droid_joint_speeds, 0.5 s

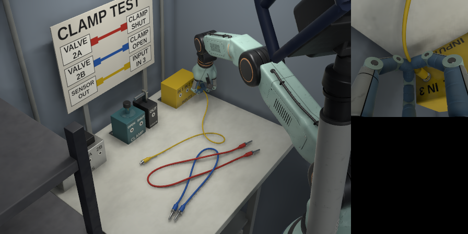R joints 23 61 42 -2 57 -46, 658 -311 47, 16 -16 -97, 91 41 8, 0, tips 0 0 132, 9 4 132, -7 2 132. Torso joints 274. Base. Camera -191 727 954, 55 -57 -62, -72 -70 0

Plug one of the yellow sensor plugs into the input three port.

[0.00, -0.03, 0.05, 0.00, -0.03, 0.00, 0.95, 0.000, -0.069, 0.033, 0.057, 0.032, 0.044, -0.055, 0.033, 0.042, 0.000, -0.001, 0.000, -0.001]
